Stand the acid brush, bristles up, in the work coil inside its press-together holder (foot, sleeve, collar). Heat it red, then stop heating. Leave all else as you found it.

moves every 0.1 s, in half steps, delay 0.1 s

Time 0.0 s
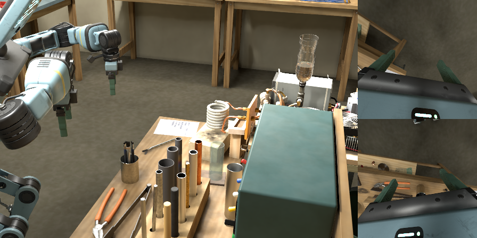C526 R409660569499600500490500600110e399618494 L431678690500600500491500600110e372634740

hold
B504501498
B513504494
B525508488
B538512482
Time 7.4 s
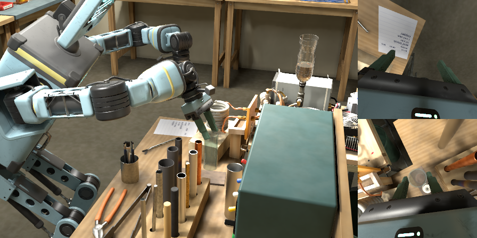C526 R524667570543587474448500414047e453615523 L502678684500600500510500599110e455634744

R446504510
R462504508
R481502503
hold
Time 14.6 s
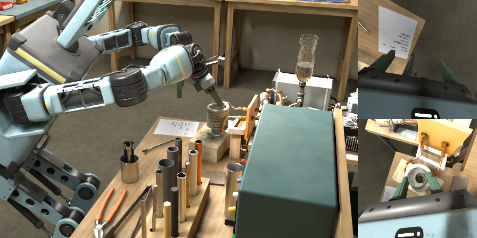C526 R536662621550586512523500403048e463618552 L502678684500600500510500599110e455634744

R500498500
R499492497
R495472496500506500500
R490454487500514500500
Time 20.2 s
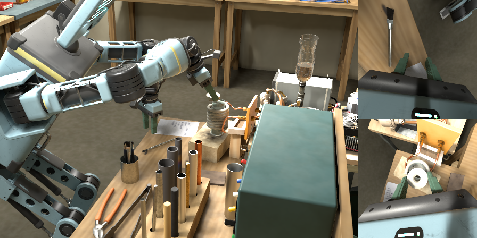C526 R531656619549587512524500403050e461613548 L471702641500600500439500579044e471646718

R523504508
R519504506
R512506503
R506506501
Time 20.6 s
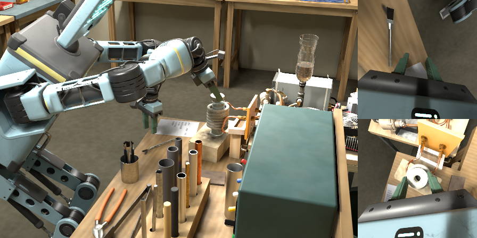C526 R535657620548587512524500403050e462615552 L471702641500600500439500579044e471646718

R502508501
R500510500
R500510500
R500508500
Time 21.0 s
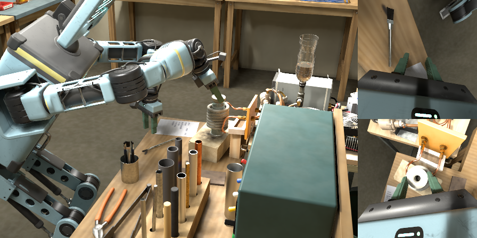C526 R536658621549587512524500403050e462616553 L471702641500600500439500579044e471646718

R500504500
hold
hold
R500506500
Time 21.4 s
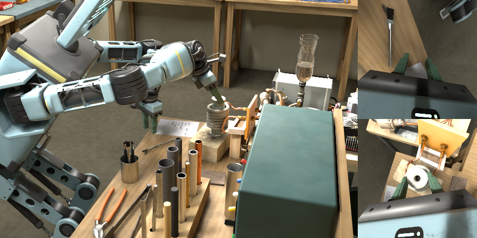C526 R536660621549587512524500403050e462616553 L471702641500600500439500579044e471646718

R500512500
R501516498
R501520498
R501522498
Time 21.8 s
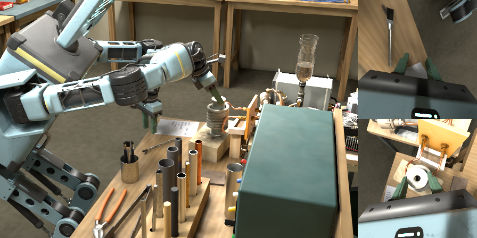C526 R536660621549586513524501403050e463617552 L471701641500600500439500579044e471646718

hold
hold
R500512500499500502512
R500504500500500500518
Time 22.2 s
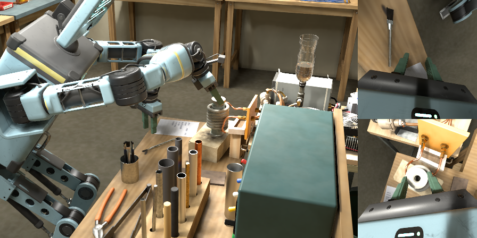C526 R536660621550586513524501403051e463617552 L471702641500600500439500579044e471646718

R502492501
R498488499e494484498 L500498496
R496474498502496494500e496484490 L496492474
R494456498504490486500e490478472 L493484449
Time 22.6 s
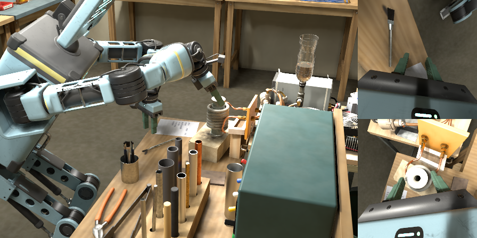C526 R536659621550585513524501403068e462616551 L471701640500600500439500579044e471646718

R481450488509482473500e483486432 L493480425
R466452479514476462500e472492397 L493480410
R459464474514476462500 L491490414
R460476476512478466500 L492504427
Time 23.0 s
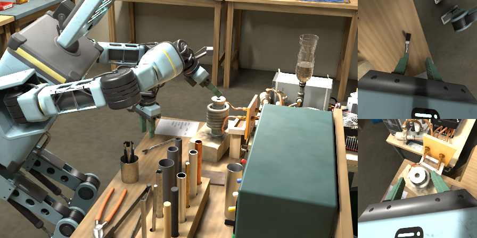C526 R531649617565571527537501407068e459613538 L470697623500600500439500579044e476645703

R467486486510482476500 L496520459
R478492491507488483500 L500526485
R489496495504494491500 L501520498
hold
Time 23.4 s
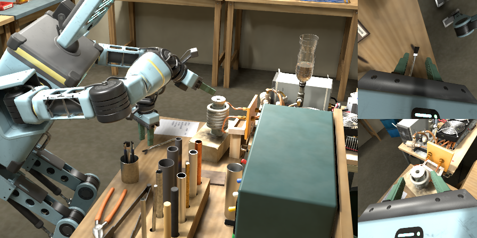C526 R525646614572558539548500412068e453616523 L469701616500600500439500579044e477647693

hold
hold
hold
L503518497
L507536494
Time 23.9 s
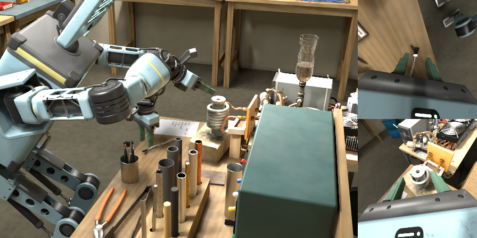C526 R525646614572557539548500412068e453616522 L469702616500600500439500579044e476647693

L507540494500502500500
L503530497
L500520500
L499514502
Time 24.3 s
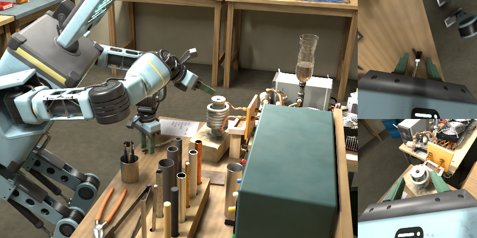C526 R525646614572557539548500412068e453616522 L470709615500600500440500580044e476651692

L499512502
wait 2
L500504500e501494498
L498500499500498500460
L498498499500498500460
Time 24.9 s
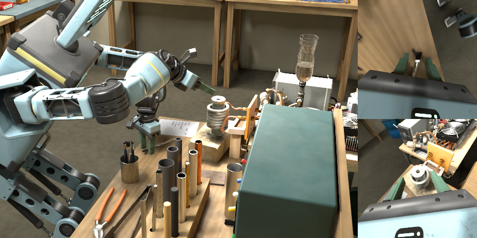C526 R524646614572557539548500412068e453616522 L470709615500600500440500580044e476651692

L498498499500500500460
L500498500500500500472
hold
hold
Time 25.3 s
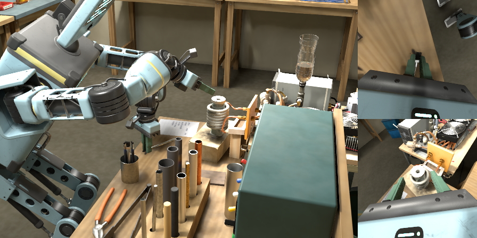C526 R525646614572557539548500412068e453616522 L470709614500600500439500579012e476651692

L500494500
L500470500
L500442500
L500412500
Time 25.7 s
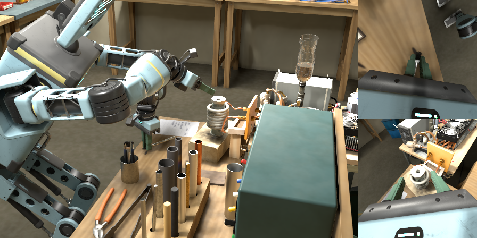C526 R525646614572557539548500412068e453616522 L470703614500600500439500579012e476648692

L499392497495498502500e506444507
L498380495483492510500e502448525
L497378492471486516500
L497378492467484516500
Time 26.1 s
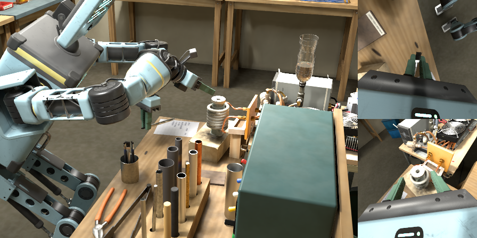C526 R525646614572557539548500412068e453616522 L469681614496600491436504577012e477639694

L495376491466484518500
L496374490466484518500
L498374490466482518500
L499374491464482517500e493470527
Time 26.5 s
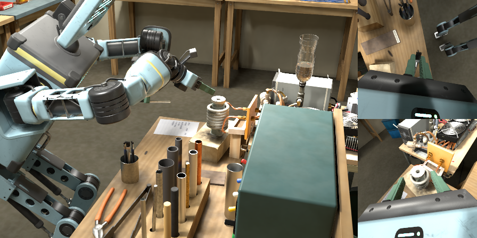C526 R525646614572557539548500412068e453616522 L469654612486593466426513566012e476634702

L499374491464484517500
L503374493466484518500
L511374494466484518500
L532380496464484517500
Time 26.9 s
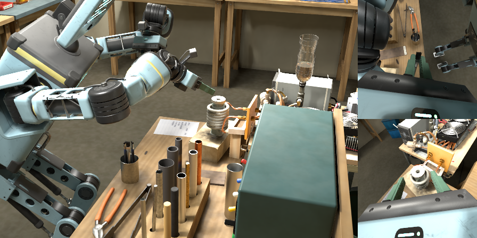C526 R525646614572557539548500412068e453616522 L469627610480579442416518552012e475628706

L554388501465484516500
L577406507466482518500
L595422512466482518500
L609440514464484517500
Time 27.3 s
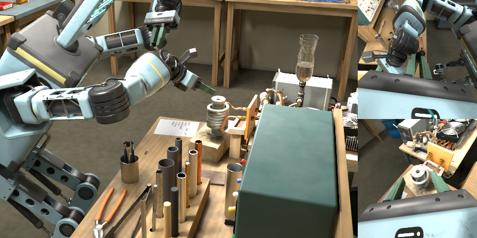C526 R525646614572557539548500412068e453616522 L485602612480556419408517534012e474626707

L616450514465484516500
L617456515467482516500e503510488
L617456517467482516500e502502486
L618464518465482516500
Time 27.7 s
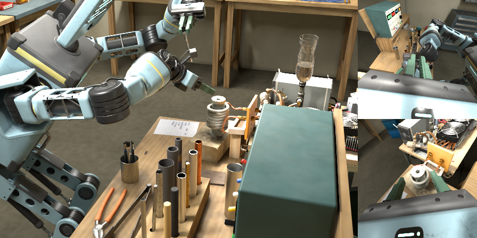C526 R525646614572557539548500412068e453616522 L506593615484534407403513521012e475628705

L618478518464482517500
L609516516466482518500
L590558514469482517500
L555594508478488510500
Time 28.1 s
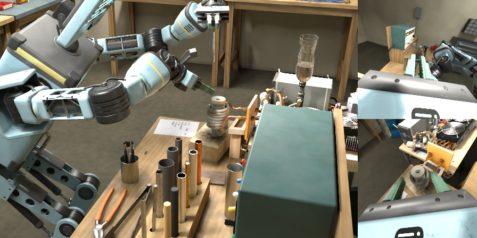C526 R525646614572557539548500412068e453616522 L530592618494509401400503507012e476630700

L524610504488494503500
L506604501495498502500
L500588500e488558517
L498564499
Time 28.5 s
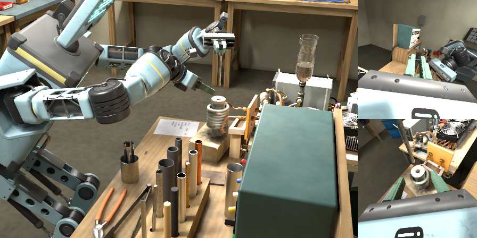C526 R525646614572557539548500412068e453616522 L535614619498499400400500502012e475650702

L500544500
L498522499
hold
hold
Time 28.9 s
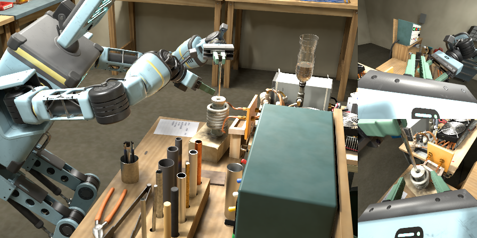C526 R525646614572557539548500412068e453616522 L535622619498500400400500502012e473656704

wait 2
L502500496
L503502493
L502508494
L501516498
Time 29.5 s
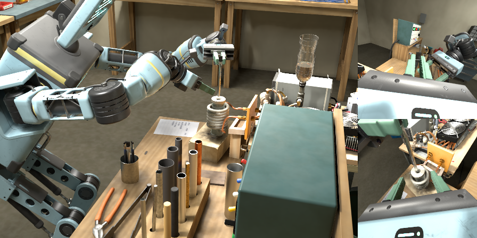C526 R525646614572557539548500412068e453616522 L536622619498500400400500502012e474656703

L500522500
L500522500
L500516500
hold
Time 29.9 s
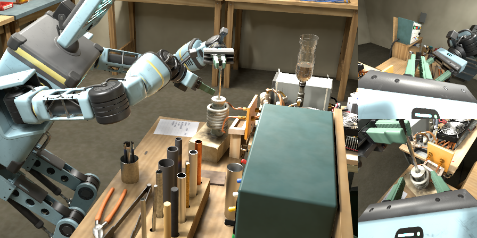C526 R525646614572557539548500412068e453616522 L536626618498500400400500502012e473658703

hold
hold
R500498470499506497500 L500528500
R501496435500516496497 L500560500
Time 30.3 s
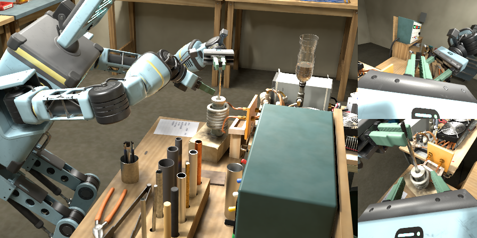C526 R525646614572557539548500412068e453616522 L536627618498500400400500502012e473658703

R503496401500524496500 L500582500
R502494383501528494488e455498437 L500582500
R500492372499530493500e449502435 L500574500
R499492369499532493489e448508439 L498560499
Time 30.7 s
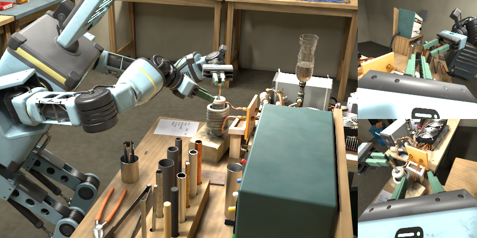C526 R525645592581554525531498405053e446617511 L536644618498500400400500502012e470667703

R499494369499532493500e446510442 L500546500
R499492369499532491488 L500534500
R500488367499532491500 L500520500501500498500
R500494367501532494489 L500520500
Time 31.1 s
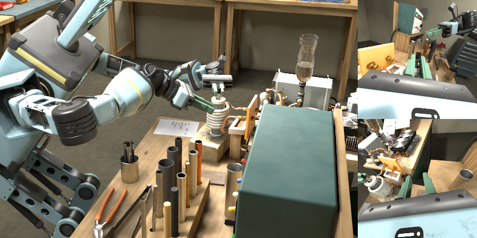C526 R525643564587549505508496400030e434619499 L536653618498500400400500502012e468672703

R500492367499532493500
R497494368499532493490e448512465 L500504500
R497492368499532493500e452508471
R497490368499532491493e454510474
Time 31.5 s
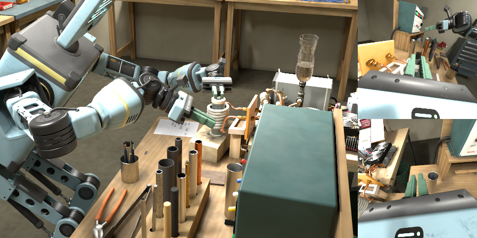C526 R525642535588544484484496401007e423623490 L536654618498500400400500502012e467673702

R495492368499532491500
R495494368501532494500
R495492368501532494500
R496492372499532493500
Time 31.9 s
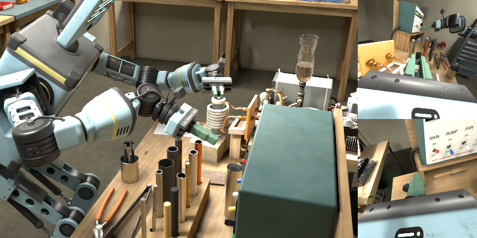C526 R524640506584539464461498408000e414625485 L536654618498500400400500502012e467673702

R496494387499528493500
R497494405499524493500e486500496
R497496431500518496500
R496496453499512497500
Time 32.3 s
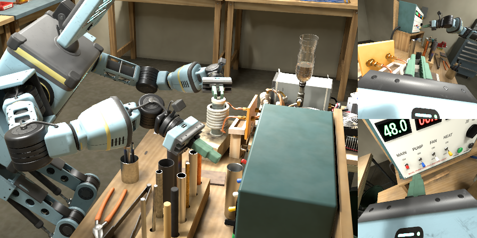C526 R523638483577535447444499417000e410627483 L536654618498500400400500502012e467673702

R499498478
hold
R500500500
R500500500
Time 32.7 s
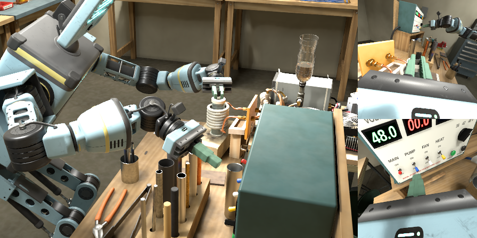C526 R523638479576534444441499419000e409627483 L536654618498500400400500502012e467673702

hold
hold
L500500500500500500520
L500498504
L501490524
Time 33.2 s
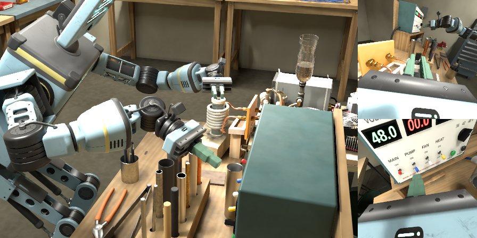C526 R523638479576534444441499419000e409627483 L536654618498500400400500502022e467673702

L502482551500500500514
L506482579e496484546
L507488596500500500521
L511494607
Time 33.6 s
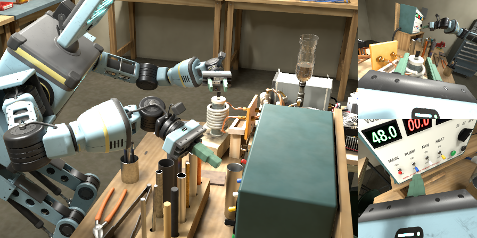C526 R523638479576534445441499419000e409627483 L536651631498500400400500502050e467671708

L513500608500500500511
L512502594
L510504574
L507504551
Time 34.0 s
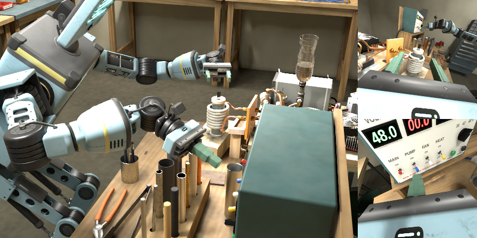C526 R523638479576534445441499419000e409627483 L539651652498500400400500502068e465668717

L505502535
L503500519
hold
hold
